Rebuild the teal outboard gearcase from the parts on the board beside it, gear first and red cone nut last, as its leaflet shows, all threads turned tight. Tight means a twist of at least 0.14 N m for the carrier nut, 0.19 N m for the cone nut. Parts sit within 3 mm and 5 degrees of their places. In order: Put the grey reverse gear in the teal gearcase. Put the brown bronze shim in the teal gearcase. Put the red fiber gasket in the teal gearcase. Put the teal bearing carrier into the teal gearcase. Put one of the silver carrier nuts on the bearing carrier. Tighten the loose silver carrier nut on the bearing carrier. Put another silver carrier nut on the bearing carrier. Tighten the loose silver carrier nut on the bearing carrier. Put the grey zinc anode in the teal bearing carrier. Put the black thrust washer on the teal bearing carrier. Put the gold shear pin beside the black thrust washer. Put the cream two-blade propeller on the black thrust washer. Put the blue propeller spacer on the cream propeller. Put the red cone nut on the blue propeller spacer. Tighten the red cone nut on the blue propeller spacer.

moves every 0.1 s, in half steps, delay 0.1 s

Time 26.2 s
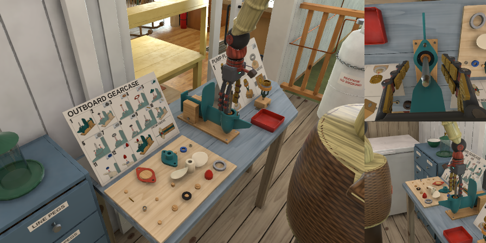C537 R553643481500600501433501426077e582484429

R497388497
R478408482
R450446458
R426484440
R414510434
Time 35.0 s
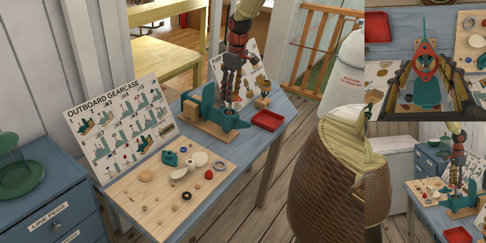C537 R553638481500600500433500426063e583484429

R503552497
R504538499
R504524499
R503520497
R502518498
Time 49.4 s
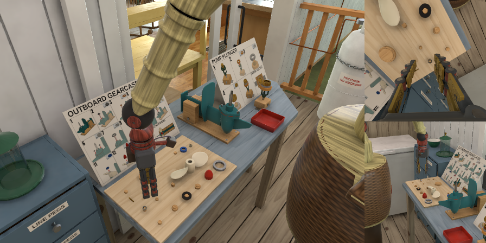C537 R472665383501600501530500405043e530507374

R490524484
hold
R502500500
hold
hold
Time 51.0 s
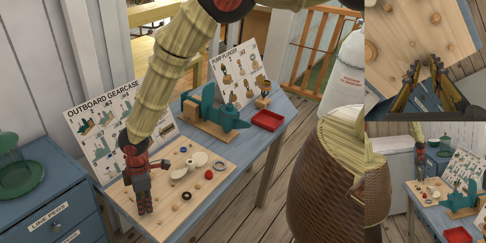C537 R471681380500600501531501405022e524521373

R502496500500500500484
hold
hold
hold
hold
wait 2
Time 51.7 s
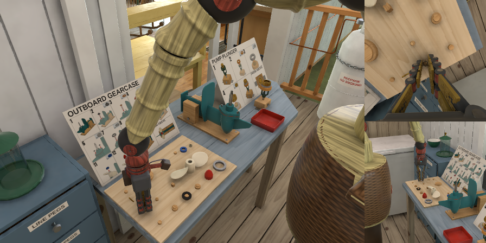C537 R471681380500600501531501405012e524521373

hold
hold
hold
hold
hold
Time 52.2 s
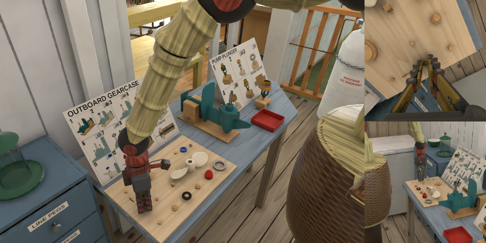C537 R471681380500600501531501405011e524521373

R502492500
R504470501500498500500
R510446508500496500500
R531436532498486500500
R557442555498474500500
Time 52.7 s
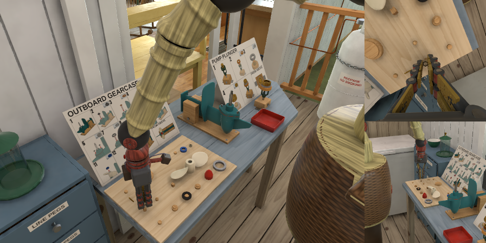C537 R473673383500600501535501406010e527513375

R572450570500466500500
R574452576502464498500
R576454576502462498500
R574452576500462498500
R576454576500462498500
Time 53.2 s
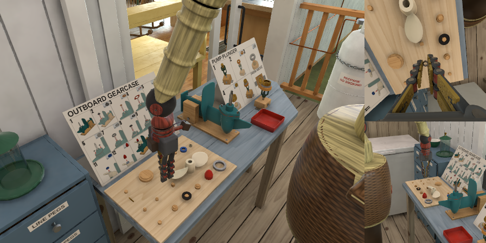C537 R491661402499600500563500422010e539498387

R576454576502464498500
R576454576502464500500
R576452576502462500500
R576452576502462498500
R576454576502462498500
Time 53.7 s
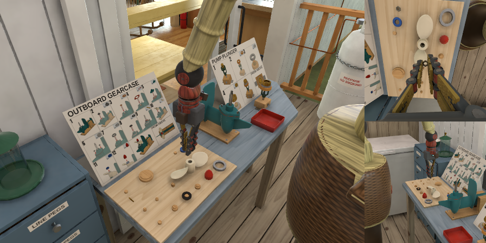C537 R511649422499600500585501447010e553487399

R574454576502464498500
R574454576500464498500
R574452576500462498500
R576452578502462500500
R574452578502462500500
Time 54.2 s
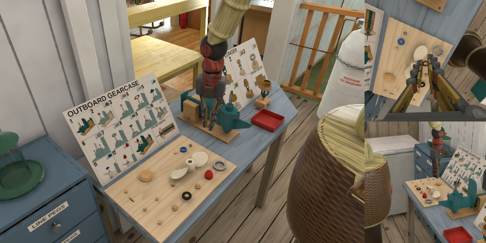C537 R529638442499600500597501478010e569477408

R576454576502464498500
R574454578502464498500
R574454578502462498500
R574454578500462498500
R574458578500464500500
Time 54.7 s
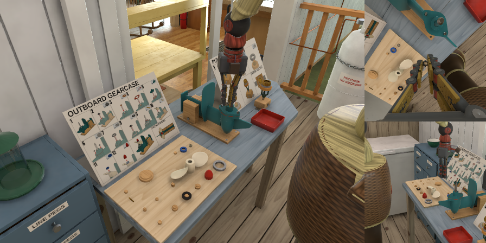C537 R548627461500600500599501511010e584471414

R569474573502466500500
R560498561502472500500
R535534538502482498500
R513562514
R500576500e471552547
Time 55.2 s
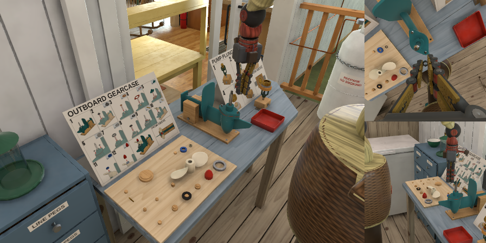C537 R560631474500600499595500530010e589475423

R499576496e472550543
R500564498e479546537
R503548497e485540528
R502524500e489526517
Re496514511
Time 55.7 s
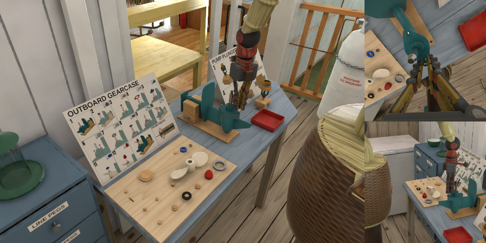C537 R560646474500600500595500530010e584484430

hold
hold
R502502498
R502508498
R502510498
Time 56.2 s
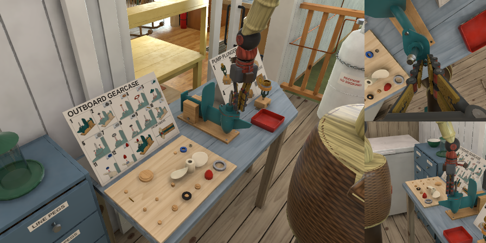C537 R560647474500600500595500530010e584485430

R502508500
R502508498
R503508497
hold
hold
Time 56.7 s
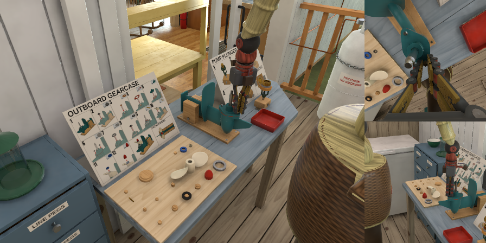C537 R560649474500600500595500530010e584487431

R502500500500544500500
R502500500500586500500
R502500500500606500500
R502500498500608500500
R502500498500608500500
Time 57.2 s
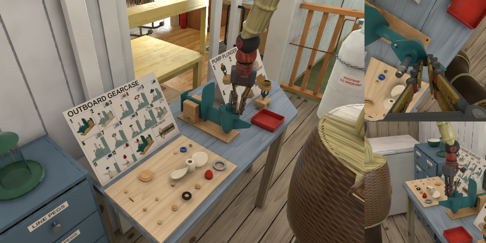C537 R560649474500600500594500465010e584487431

R502500498500608500500
R502500498500608500500
R502500498500610500500
R502500498500610500500
R502500498500608500500
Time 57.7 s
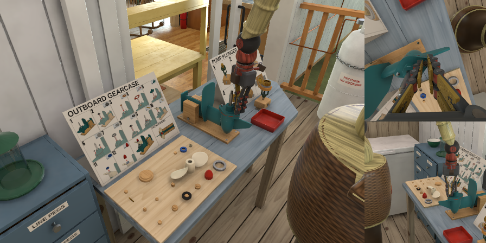C537 R560649474500600501525501403010e584487431

R502500498500608500500
R502500498500608500500
R502500498498608500500
R500500498498602500500
R500500498500566500500
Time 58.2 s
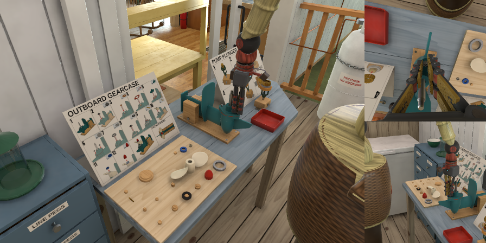C537 R560649474500600500437500423010e584487431

R500500498500528500500
hold
hold
R500500498500500500510
R500500498500500500507
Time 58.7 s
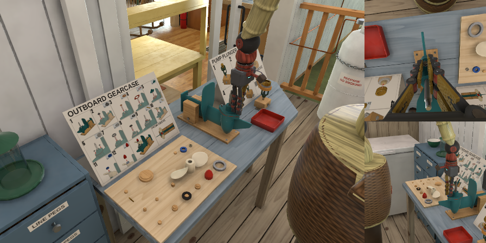C537 R560649474500600500428500431010e583487431

hold
hold
hold
hold
R503494497500494502500
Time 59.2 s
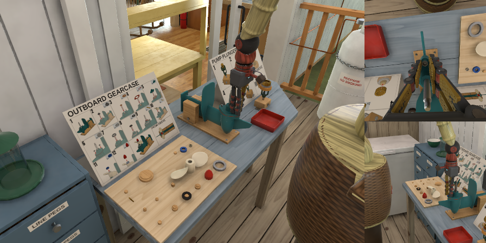C537 R560650474500600500428500431017e583487431

R505486497500470502500
R505480497500440500500
R503484497500410500500
R503492497500392500500
R504496499500384500500
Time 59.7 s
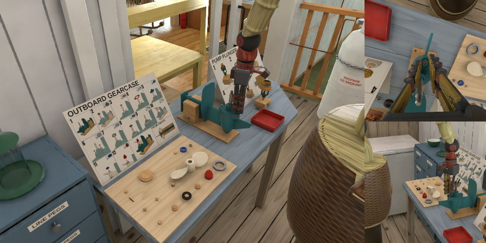C537 R560647473500600500478500402017e584485430

R504496499500382500500
R504496499500382500500
R504496499500382500500
R502496500500382500500
R500498502500386500500
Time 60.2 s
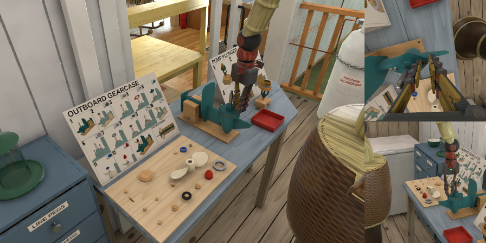C537 R561647474500600500574500433017e584485430

R500506502500414500500
R500512500500446500500
R500510500500474502500
hold
hold
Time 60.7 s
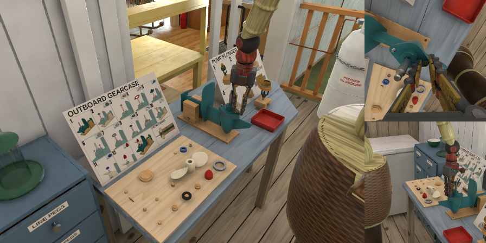C537 R560649474500600500596500472017e584487431

hold
R502498498500502500482
hold
R502498500500502500500
R502496500500504500500
hold
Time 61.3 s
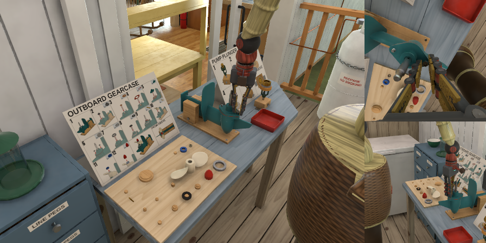C537 R560649474500600500596500471013e584487431

R502496500500510500500
R502496500500548500500
R502496500500588500500
R502496500500610500500
R502496500500614500500
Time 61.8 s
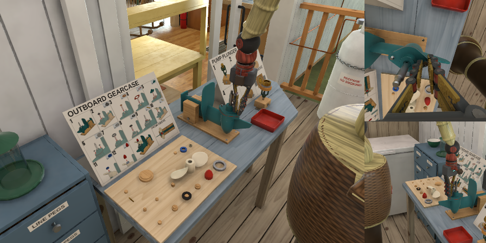C537 R560649474500600500575500434012e584487431

R502496500500616500500
R502496500500616500500
R502496500500616500500
R502496500500616500500
R502496500500616500500
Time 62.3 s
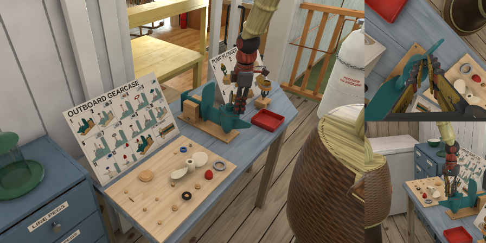C537 R560650474500600500482500402011e584487431

R502496500500608500500
R502496500500570500500
R502496500500528500500
hold
hold
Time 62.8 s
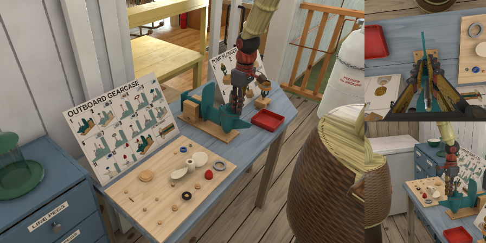C537 R560650474500600500428500431010e584487431

R502496500500500500510
R502496500500500500507
hold
hold
hold
hold
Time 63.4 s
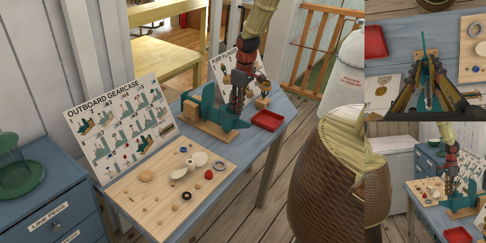C537 R560649474500600500428500431018e584487431

R503496497500494500500
R503488497500470500500
R503480497500440500500
R503482497500410500500
R505492497500390500500
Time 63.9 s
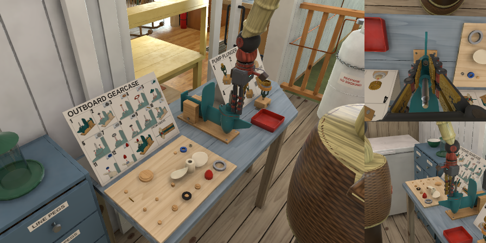C537 R560647474500600500450500413017e584485430

R503498497500382500500
R502498500500380502500
R502496500500380502500
R503496497500380500500
R502496498500380500500
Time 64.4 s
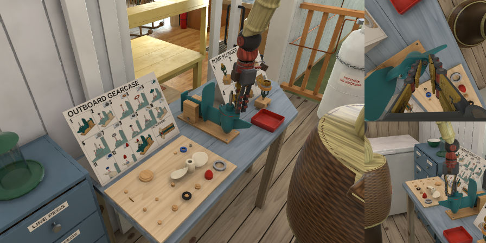C537 R561647474500600500551500414017e585485430

R500498500500386500500
R498506502500412500500
R500514500500446500500
R500512500500474502500
hold
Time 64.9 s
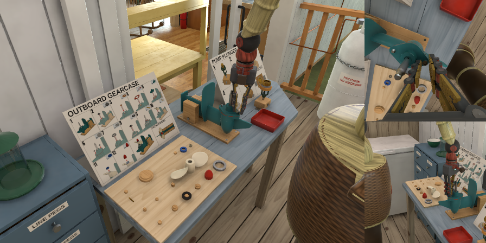C537 R560649474500600500596500473017e584487431

hold
hold
hold
R502496500500502500482
hold
